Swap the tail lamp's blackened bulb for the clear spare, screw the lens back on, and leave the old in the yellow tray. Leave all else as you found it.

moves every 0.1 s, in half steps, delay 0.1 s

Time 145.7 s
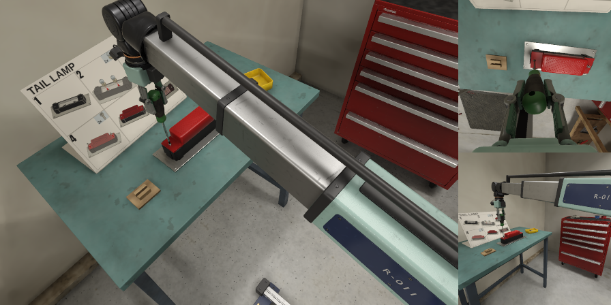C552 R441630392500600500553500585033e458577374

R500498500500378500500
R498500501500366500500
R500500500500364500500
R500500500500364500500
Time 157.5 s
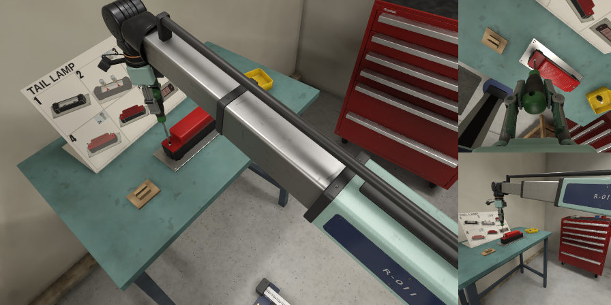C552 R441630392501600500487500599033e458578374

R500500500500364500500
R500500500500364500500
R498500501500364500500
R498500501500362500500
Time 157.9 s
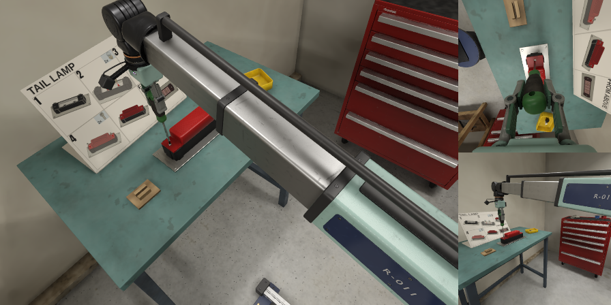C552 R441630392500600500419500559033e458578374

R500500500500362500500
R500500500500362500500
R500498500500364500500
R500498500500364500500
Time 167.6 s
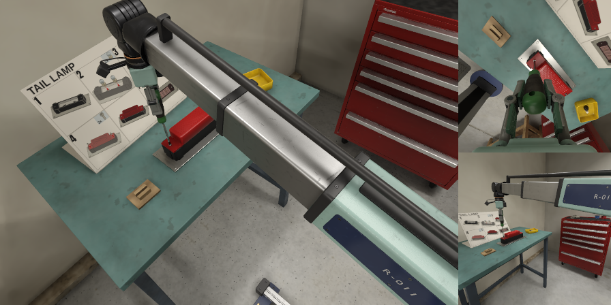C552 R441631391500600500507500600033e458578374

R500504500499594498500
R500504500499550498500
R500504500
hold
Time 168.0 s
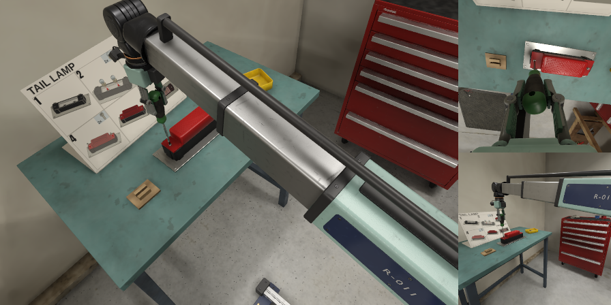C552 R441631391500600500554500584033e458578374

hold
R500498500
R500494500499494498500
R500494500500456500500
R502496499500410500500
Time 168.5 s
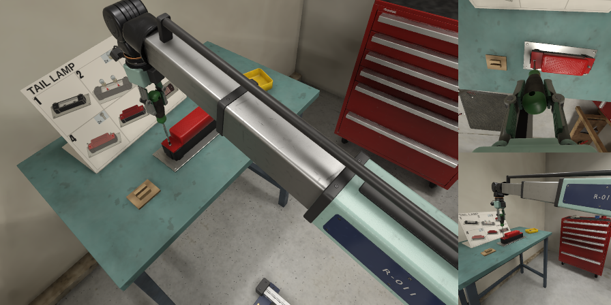C552 R441630392500600500553500585033e458578374

R500500500500376500500
R500500500500364500500
R498500501500362500500
R500500500500362500500
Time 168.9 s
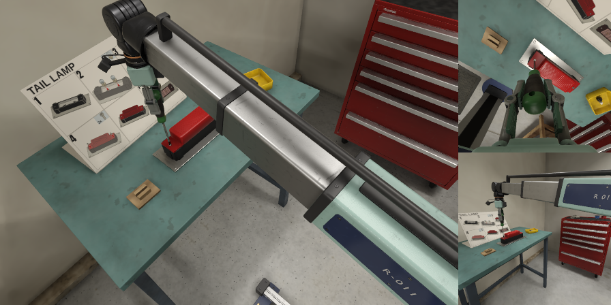C552 R441630391500600500486500599033e458578374

R501500502500362500500
R500500500500360500500
R500498500500360500500
R500498500500360500500
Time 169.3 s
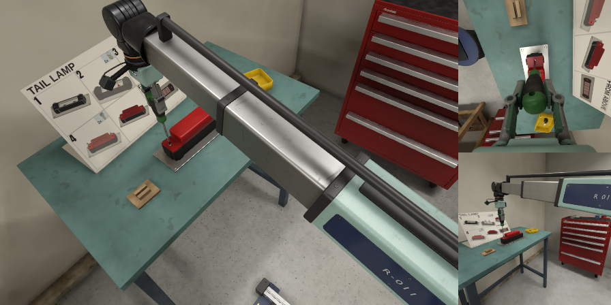C552 R441630392500600500418500557033e458578374

R500500500500360500500
R500500500500360500500
R500500500500360500500
R500500500500362500500
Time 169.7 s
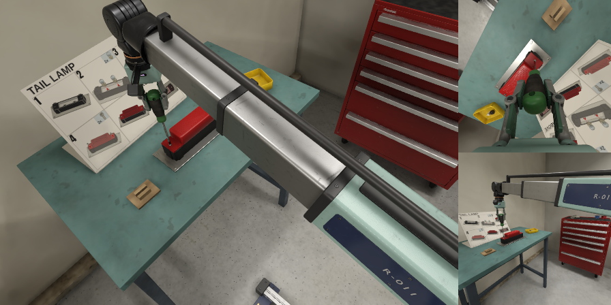C552 R441630392500600500403500478033e458578374

R500500500500362500500
R500500500500368500500
R500504500500406500500
R500508500500458500500
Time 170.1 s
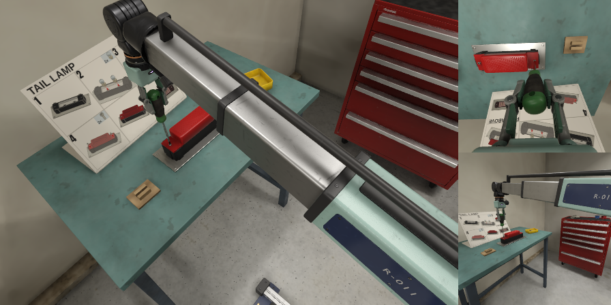C552 R441630392499600500453500412033e458578374

R500508500499530498500
R500506500499588498500
R500506500499624498500
R500504500499638498500
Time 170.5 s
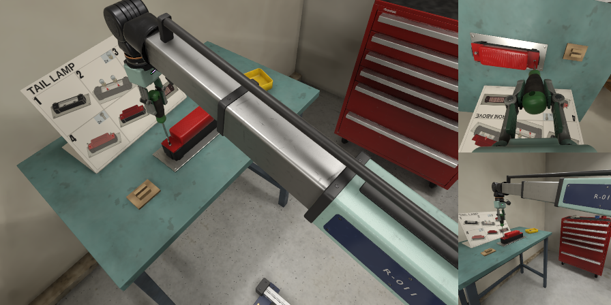C552 R441631392499600500433500425033e458578374

R500504500500642500500
R500504500499644498500
R502504499500644500500
R500504500500636500500
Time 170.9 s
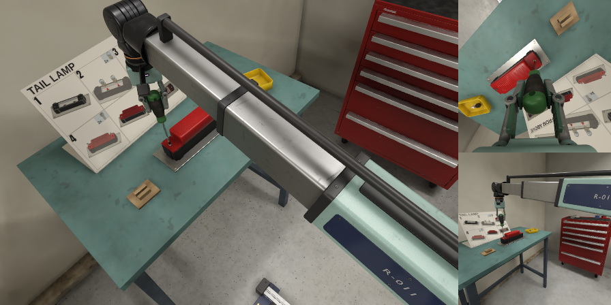C552 R441631392500600500400500509033e458578374

R502504499500598500500
hold
R501504502499520498500
hold
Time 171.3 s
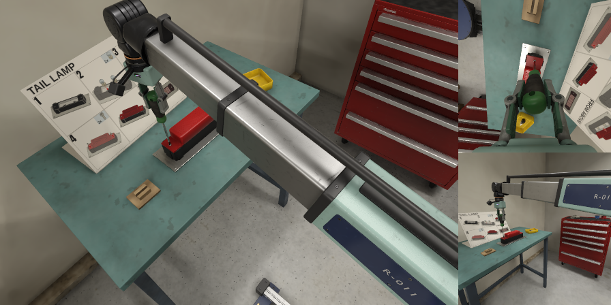C552 R441631391500600501412499547033e458578374

hold
R500504500499496498500
R500500500499486498500
R500496500499484498500
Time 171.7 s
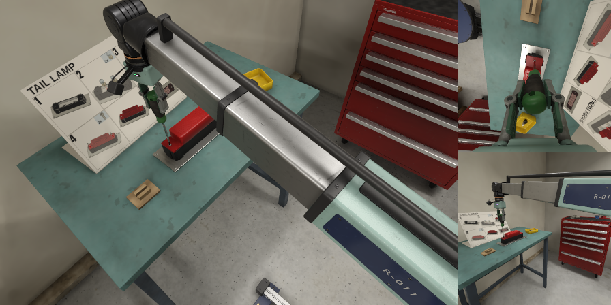C552 R441631392500600500412500547033e458578374

R502488499500486500500
R502472499
R504458502500490500500
R511452512500462500500
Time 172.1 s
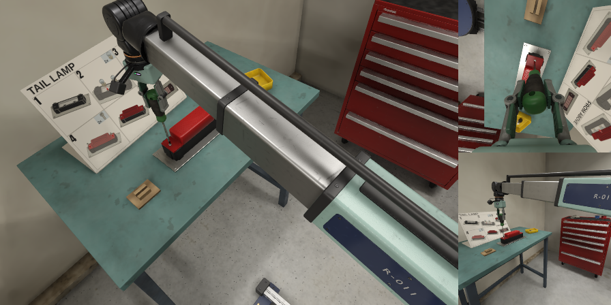C552 R441628392500600500408500540033e458575374

R521454524500428500500
R532458534500396500500
R535464539500378500500
R539470541500370500500
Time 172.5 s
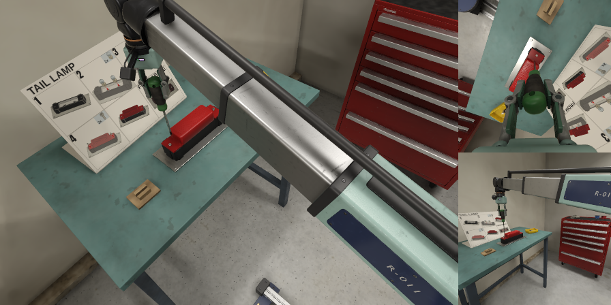C552 R445620396500600500400500498033e462569379

R541476544500368500500
R543484546500368500500
R544490548502368499500
R546496548502368499500
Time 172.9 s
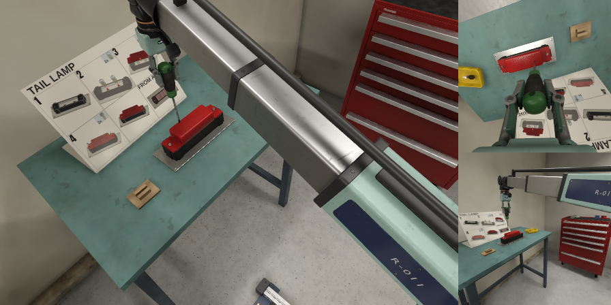C552 R452617403500600500431499428033e468566386

R546498548502368499500
R548500550500368500500
R545500549500366500500
R546500548500366500500
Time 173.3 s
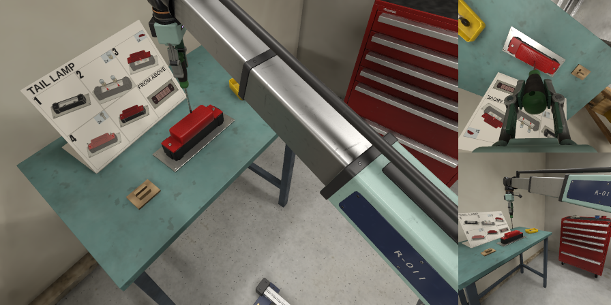C552 R460616412500600500502500400033e475565393

R546500548500366500500
R548500550500368500500
R545500549500368500500
R541506544500368500500
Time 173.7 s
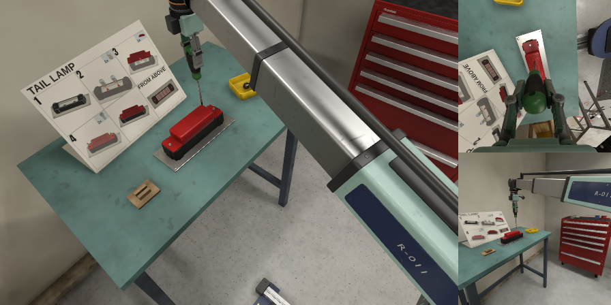C552 R468616420500600499573500431033e482565401

R534516537500366500500
R523534523500366500500
R512546511500374500500
R504538502500412500500
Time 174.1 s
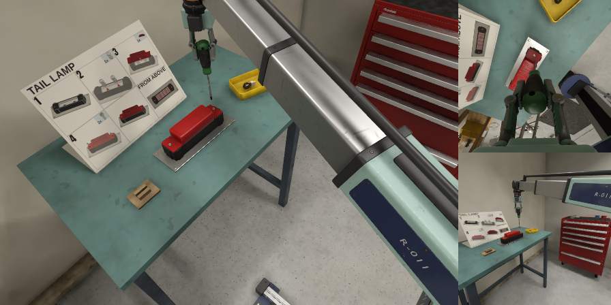C552 R473620426500600499600500503033e486570406

R500520500501454502500
hold
hold
hold
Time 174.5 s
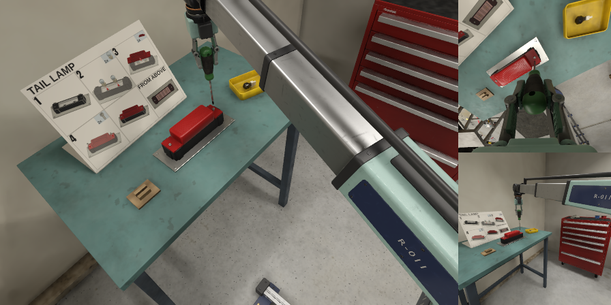C552 R473624426500600500595500532033e486572406

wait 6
R498508501500498500500
R498518504
R497526507
R498526508
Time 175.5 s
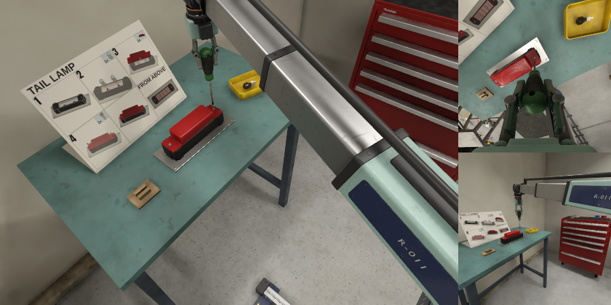C552 R473626427500600500595500533033e486574406

hold
R501508502
R500502500
hold
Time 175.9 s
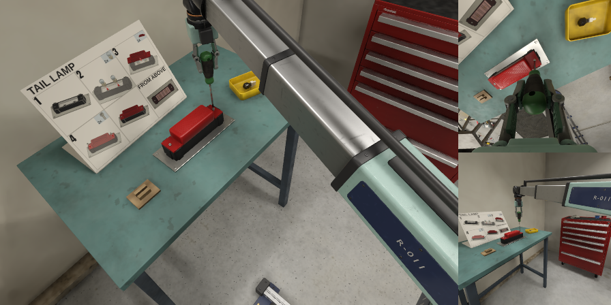C552 R473628428500600500595500533033e486576407

hold
R500502500
R500504500
R500506500
R500506500
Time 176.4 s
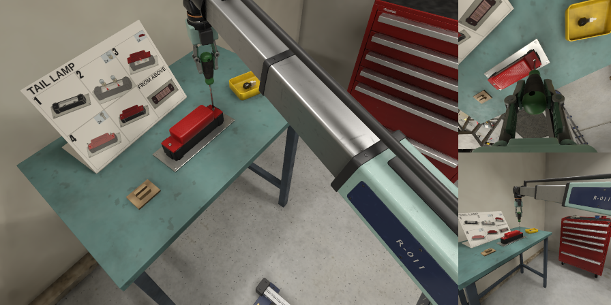C552 R473629428500600500595500533033e486577407

R500506500
R499506498500508500500
R499506498500546500500
R499504498500592500500
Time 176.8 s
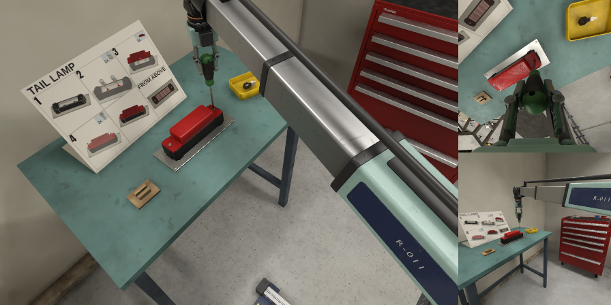C552 R473630428500600500598500519033e486577407

R498504501500624500500
R498504501500638500500
R498504501498640501500
R498504501500642500500
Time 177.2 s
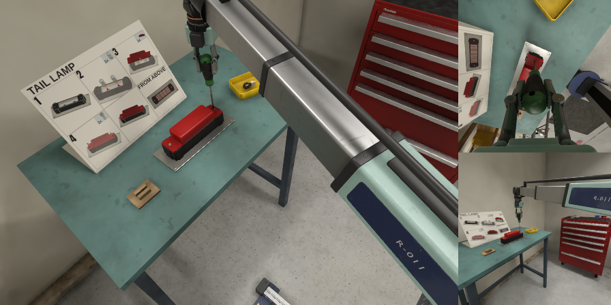C552 R473630428500600500588500452033e485578407

R498504501500642500500
R498504501500642500500
R500504500498640501500
R501504502498640501500
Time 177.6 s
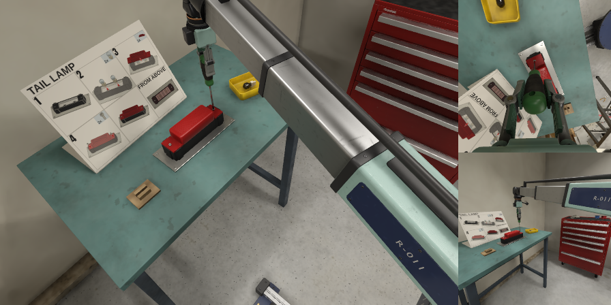C552 R473630428500600500523500403033e485578407

R500504500500642500500
R500504500500642500500
R500504500500642500500
R501504502500642500500
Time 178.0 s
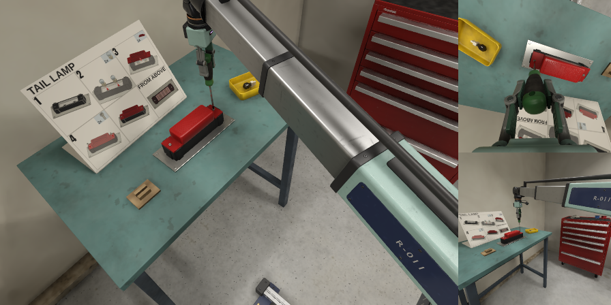C552 R473630428500600500435500424033e485578406

R501504502500642500500
R500504500500642500500
R500504500500642500500
R500504500500640500500
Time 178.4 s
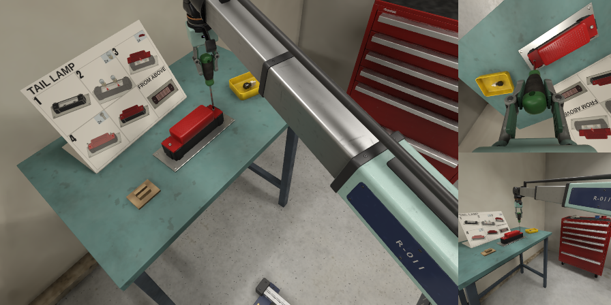C552 R473630428500600500401500488033e485578406

R500504500500640500500
R500504500500642500500
R500504500500642500500
R500504500500642500500
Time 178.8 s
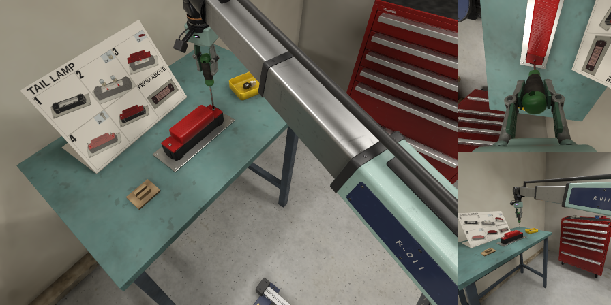C552 R473630428500600500424500565033e485578407

R500504500500642500500
R500504500500642500500
R502504499500642500500
R502504499500640500500
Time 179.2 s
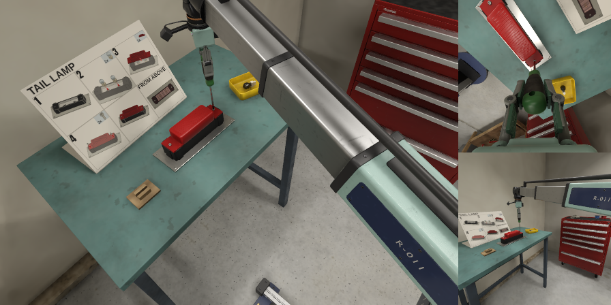C552 R473630428501600500498500600033e485578407

R500504500500640500500
R500504500500634500500
R500504500500596500500
hold
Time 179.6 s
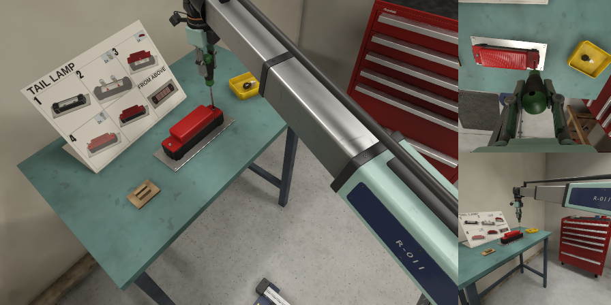C552 R473630428500600500568500574033e485578407

hold
R500504500500504500500
hold
hold
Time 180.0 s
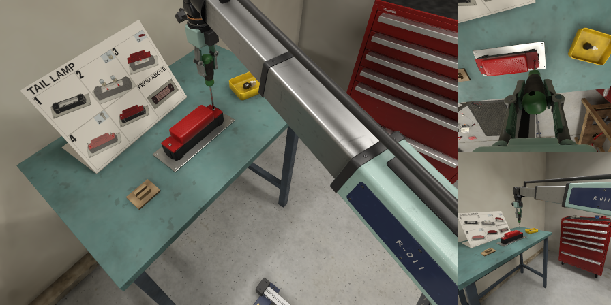C552 R473630427500600500573500568033e486578406

R500498500
R500494500500492500500
R500494500500454500500
R500494500500412500500
R500498500500380500500
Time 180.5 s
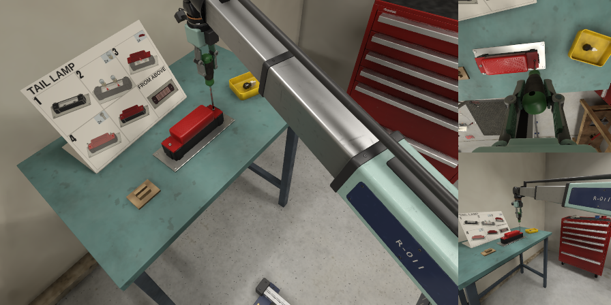C552 R473629427500600500563500578033e486577406

R501500502500368500500
R501500502500364500500
R501500502500362500500
R500500500500362500500
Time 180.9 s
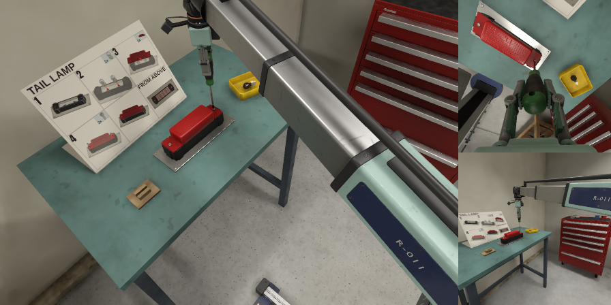C552 R473629428500600500490500600033e486577406

R500500500500364500500
R500500500500364500500
R498500501500364500500
R498500501500362500500
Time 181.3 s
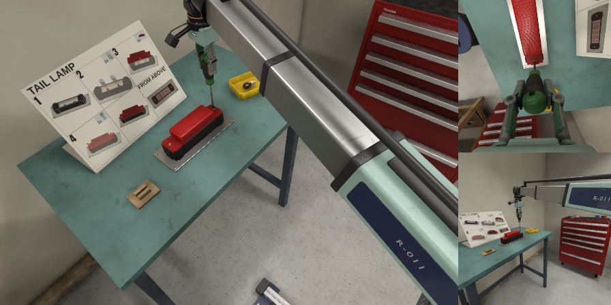C552 R473629428500600500421500562033e486577407

R498500501500362500500
R500498500502362499500
R500498500502364499500
R500498500500364500500
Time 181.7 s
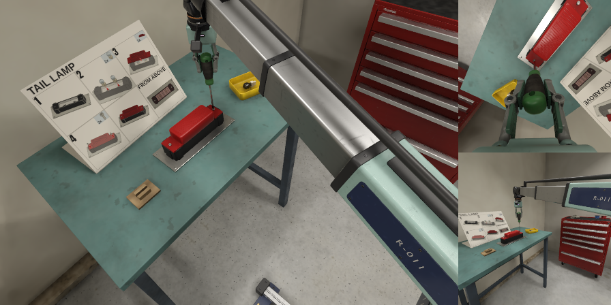C552 R473629428500600500401500484033e486577407

R499500498500364500500
R500500500500362500500
R499500498500362500500
R500500500500362500500
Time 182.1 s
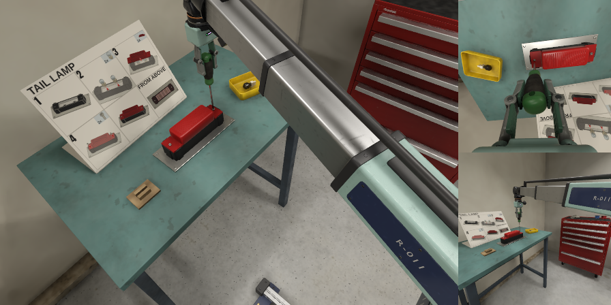C552 R473629428499600500443500418033e486577407

R500500500500364500500
R500500500500364500500
R499500498500364500500
R499500498500362500500
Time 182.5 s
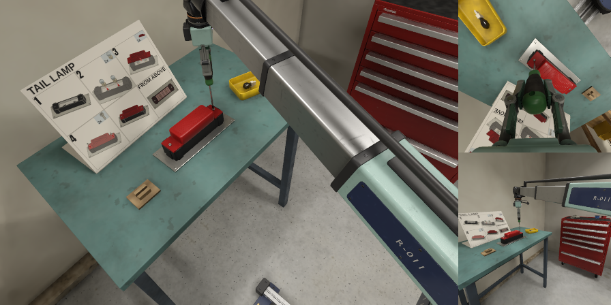C552 R473629428499600500521500402033e486577407

R499500498500370500500
R502502499500408500500
R500506500500460500500
R500508500500530500500
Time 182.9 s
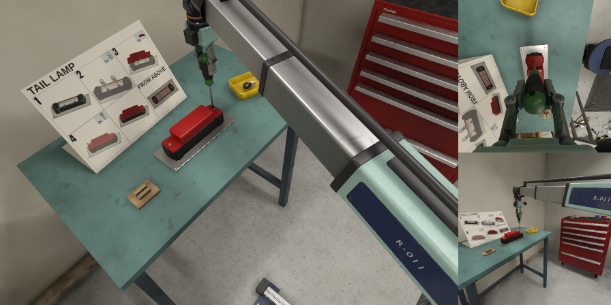C552 R473630428500600499578500437033e485577407

R500506500500584500500
R500504500500620500500
R500504500500634500500
R500504500500638500500
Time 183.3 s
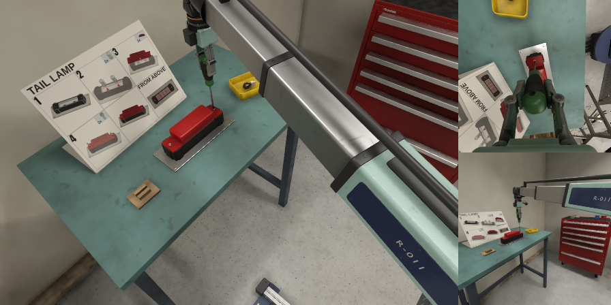C552 R473630428500600500541500409033e485578407

R500504500500638500500
R501504502500638500500
R501504502500640500500
R501504502500640500500
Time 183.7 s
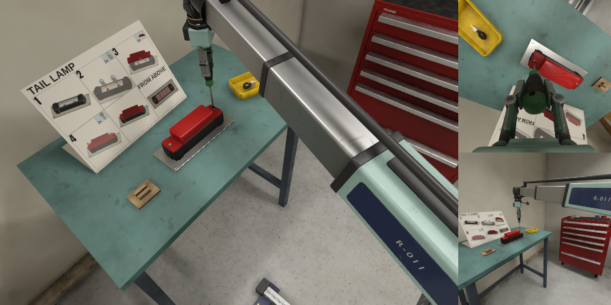C552 R473630428500600500462500407033e486578406

R501504502500640500500
R500504500500638500500
R500504500500638500500
R500504500500640500500
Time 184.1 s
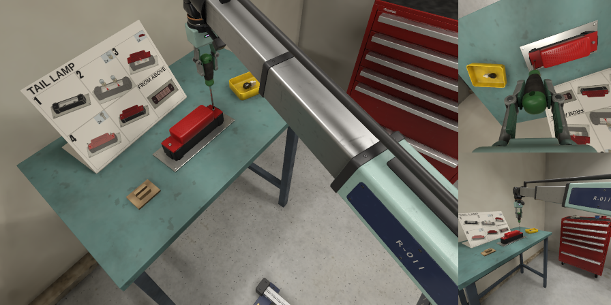C552 R473630428500600501407500464033e486578406

R501504502500640500500
R501504502500640500500
R501504502500638500500
R500504500500638500500
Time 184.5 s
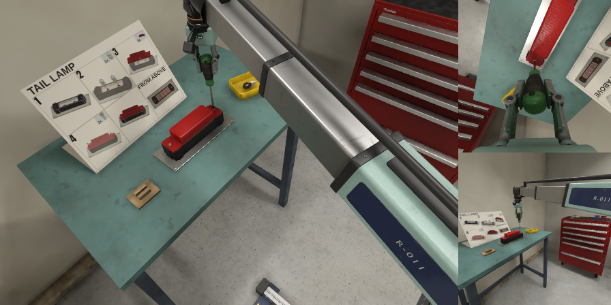C552 R473630428500600500410500543033e486578407

R500504500500638500500
R500504500500640500500
R500504500500640500500
R500504500500640500500
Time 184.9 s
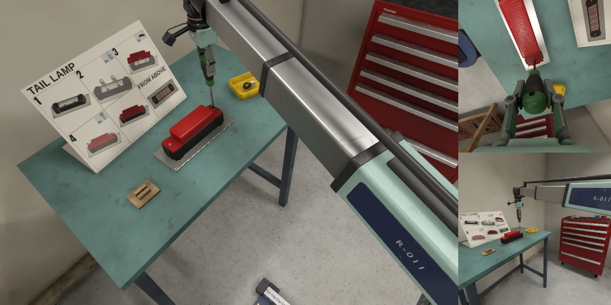C552 R473630428500600500470500595033e485578407

R500504500500638500500
R500504500500638500500
R500504500500632500500
R500504500500594500500
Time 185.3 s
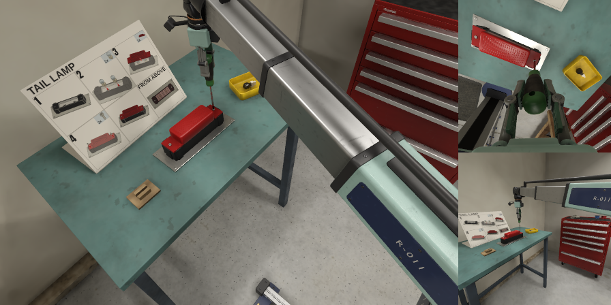C552 R473630428500600500548500588033e486578407

R500504500500550500500
R500504500500518500500
hold
hold
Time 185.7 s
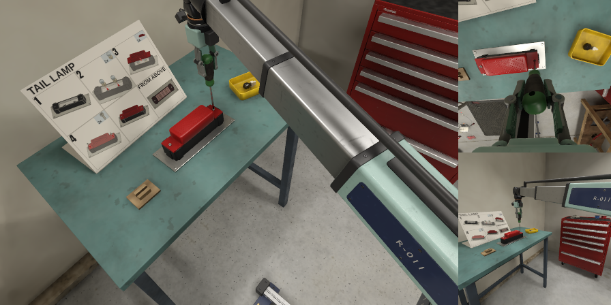C552 R473630428500600500573500569033e486578406

R500498500
R500494500500494500500
R500494500500456500500
R500494500500412500500
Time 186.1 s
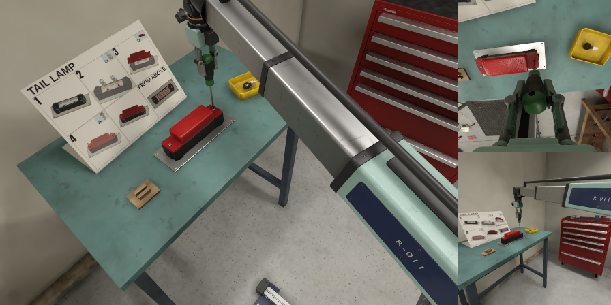C552 R473630428500600500568500573033e486577406

R500498500500378500500
R498500501500366500500
R500500500500364500500
R500500500500364500500
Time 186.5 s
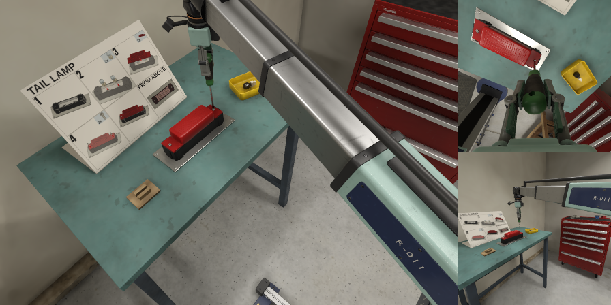C552 R473630428500600500500500600033e486577406

R501500502500364500500
R501500502500362500500
R499500503500362500500
R498500501500362500500
